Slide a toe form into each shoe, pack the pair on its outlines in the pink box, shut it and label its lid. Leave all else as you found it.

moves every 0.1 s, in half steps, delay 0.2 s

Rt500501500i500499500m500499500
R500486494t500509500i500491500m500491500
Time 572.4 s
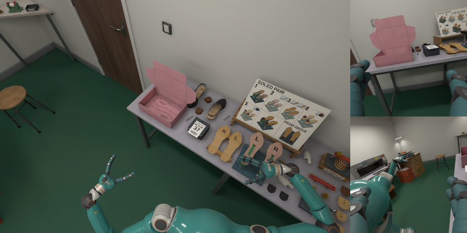C556 R588745332400508504506530595126t500425646i512574647m488574647e678761266 L421756341559507581578522441126t500575645i512426647m488426647e414805250

R502464482t500512500i500488500m500488500
R517446468500500494500t500511499i500489499m500489499
R543440451497502486500t500508499i500490499m500490499
R566456449494502472500t500506500i500489500m500489500
R581486456491504454500t500506500i500488500m500488500
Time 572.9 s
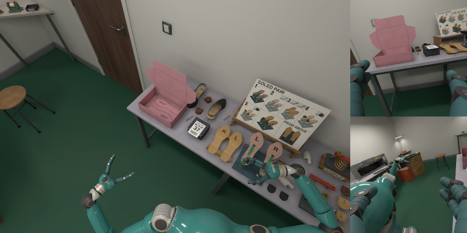C556 R591736328401511504507530595105t500438646i512560647m488560647e678756262 L421756342559507581578522441126t500575645i512426647m488426647e414805250

R595514468489506444500t500506500i500488500m500488500e482456464
R601534474490506442500t500507500i500488500m500488500
R602548480490506446500t500508500i500488500m500488500
R600556487491506450500t500509500i500495500m500495500
R598562492493506453500t500509500i500495500m500495500
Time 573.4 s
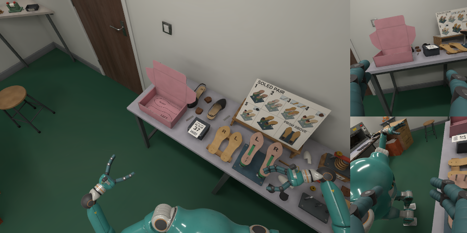C556 R615738318415552506525530592078t500448646i512543647m488543647e673739247 L421756342559507581578522441126t500575645i512426647m488426647e414805250

R597566495493508453500t500509500i500496500m500496500
R594568498493508453500t500509500
R592570501493508453500t500503500i500494500m500494500e490482491
R591572508494510451500t500514498i500487498m500487498e489482494
R586572512495510448500t500505500i500497500m500497500e491484499
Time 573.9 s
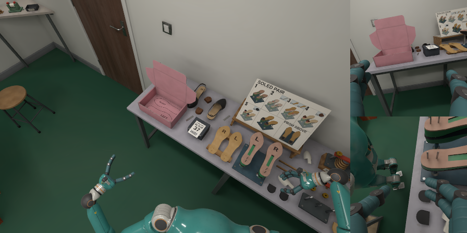C556 R642755317444583507543522588057t500461646i512536647m488536647e670734243 L421756341559507581578522441126t500575645i512426647m488426647e414805250

R581574520495510448500t500501500i500504500m500504500
R578574530496510450500t500496501i500507501m500507501
R563562536497508465500
R542542535500504483500e514522531
R520522524t500499500
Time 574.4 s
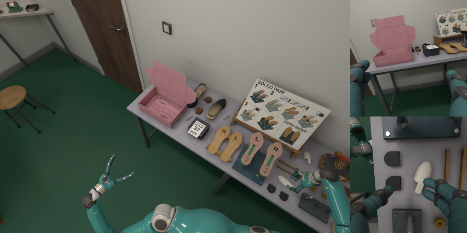C556 R665775322487599506556503583052t500465646i512534647m488534647e669732245 L421756341559507581578522441126t500575645i512426647m488426647e414805250

R506508510
hold
hold
R503508497500510500500t500505500i500495500m500495500
R507516491500520500500
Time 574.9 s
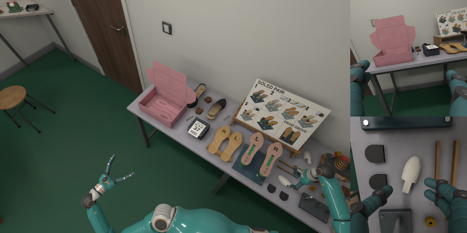C556 R669779326491599506557500582054t500464646i512535647m488535647e671736249 L421756341559507581578522441126t500575645i512426647m488426647e414805250

R511522483500530500500t500505500i500495500m500495500
R514528480500538500500t500506500i500495500m500495500
R512536482500536500500t500506500i500495500m500495500
R510540487500530500500t500506500i500495500m500495500
R506538493500518500500t500506500i500495500m500495500
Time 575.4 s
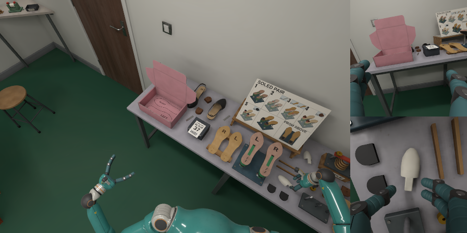C556 R672785323493599508575500566040t500471646i512528647m488528647e668730244 L421756341559507581578522441126t500575645i512426647m488426647e414805250

R502534499t500506500i500495500m500495500
R498528501t500506500i500495500m500495500
R498520501500500500500t500506500i500495500m500495500
R498510501t500506500i500495500m500495500
Rt500506500i500495500m500495500
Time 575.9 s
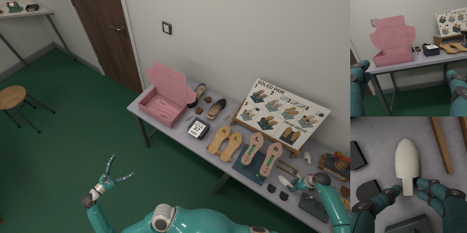C556 R673794322494599509582500557024t500480646i512521647m488521647e667728242 L421756342559507581578522441126t500575645i512426647m488426647e414805250

Rt500506500i500495500m500495500
Rt500501500i500498500m500499500
Rt500504498i500497499m500497499
Rt500507497i500495498m500494498
Rt500510495i500493497m500493497
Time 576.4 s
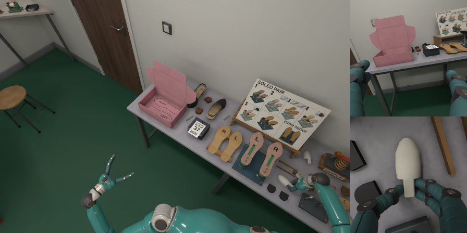C556 R673794322494599509582500557015t500485646i512517647m488517647e667728243 L421756341559507581578522441126t500575645i512426647m488426647e414805250

Rt500509496
R500498500m500493498
R500484500t500508497
R500466500t500507497i500494498m500494498
R500448500t500507498
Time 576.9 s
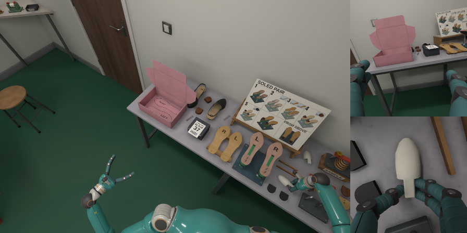C556 R673794322494599509582500557013t500486645i512516647m488517647e667728243 L421756341559507581578522441126t500575645i512426647m488426647e414805250

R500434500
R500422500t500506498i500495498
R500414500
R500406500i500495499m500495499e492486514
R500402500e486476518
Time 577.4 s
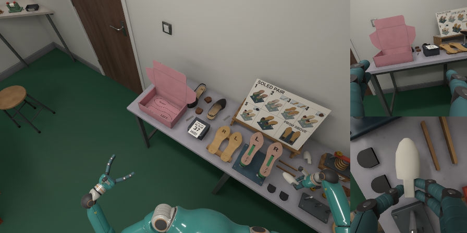C556 R673777322494599509582500557014t500486646i512516646m488516647e666727242 L421756341559507581578522441126t500575645i512426647m488426647e414805250

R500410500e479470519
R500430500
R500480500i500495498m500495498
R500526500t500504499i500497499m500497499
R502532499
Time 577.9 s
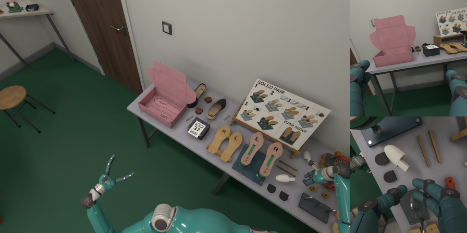C556 R673755322494599509582500557006t500490644i512513646m488513646e662721247 L421756341559507581578522441126t500575645i512426647m488426647e414805250

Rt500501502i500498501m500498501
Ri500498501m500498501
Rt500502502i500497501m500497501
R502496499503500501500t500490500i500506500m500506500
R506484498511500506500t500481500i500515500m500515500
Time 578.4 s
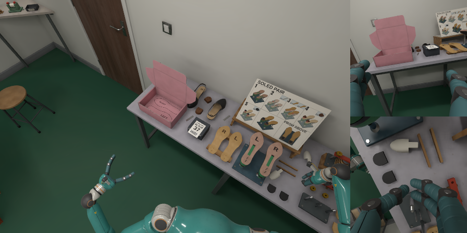C556 R673760322494599509582500557001t500493645i512510646m488510646e664723246 L421756341559507581578522441126t500575645i512426647m488426647e414805250

R512470493520500514500t500474500i500523500m500523500e511520474
R530460484531502520500t500479500i500520500m500520500e508522460
R550458479540502525500e505522451
R566462472546502529500
R574474469546502531500i500502500m500502500
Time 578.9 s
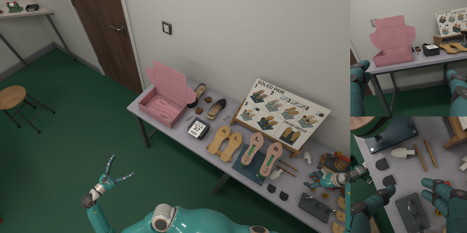C556 R677753320482595527583500556048t500467646i512532647m488531647e666727241 L421756342559507581578522441126t500575645i512426647m488426647e414805250

R573492467546504531500
R563508474545504528500
R538516483537502522500
R519520493524502517500
R507514497512500508500
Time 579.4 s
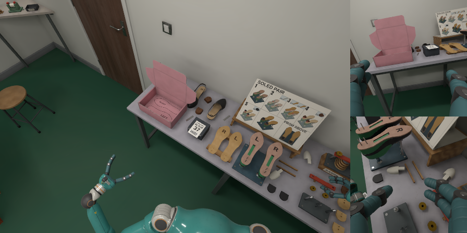C556 R694749314460567563584499554054t500464646i512535646m488535646e667734229 L421756341559507581578522441126t500575645i512426647m488426647e414805250

hold
hold
hold
R498496501 L500496500
R497488499e499486498 L499488498e499498509
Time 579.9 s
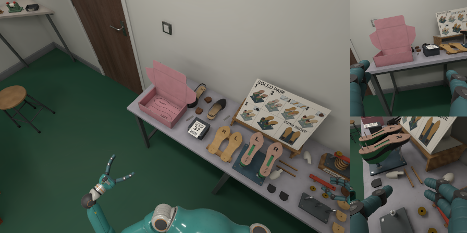C556 R696751313456559568584500554054t500464646i512535646m488535646e667736226 L421756341559507581578522441126t500575645i512426647m488426647e414805250

R499476498e499474498 L499478498e499492513
R499466498e499464498 L499468498e499482513
R500458500e501462497 L500460500e496472512
R500450500e502458499 L500450500502500499500e494464513
R500448500e501456502 L500446500e492460514
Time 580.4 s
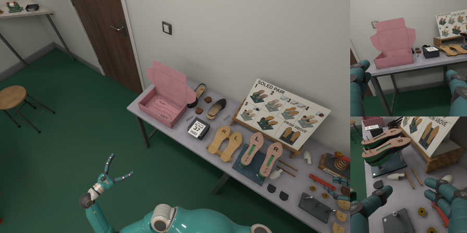C556 R695745313456559568584500554054t500464646i512535646m488535646e666732226 L421750341559507581578522441126t500575645i512426647m488426647e413803252

R500450500e500458500 L500448500e494460511
R500456500e501460497 L500456500e497462508
R500454500e501458497 L500456500e497462508
R500454500e499458498 L500454500e497462508
R500454500502500499500e499458498 L500454500e497462508
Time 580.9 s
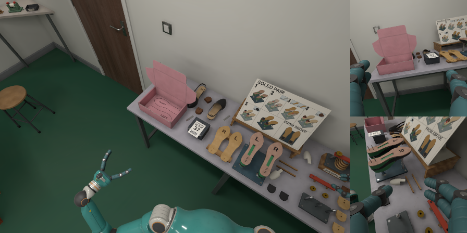C556 R695731313456559568584500554054t500464646i512535646m488535646e667720226 L421737341559506581578522441126t500575645i512426647m488426647e412793255

R500458500e501460497 L500458500e498464507
R500454500e502460499 L500456500e497462508
R500456500e502458499 L502456499e498462505
R500456500e501458497 L500458500e498462505
R500456500e501456497 L499456498e498462507
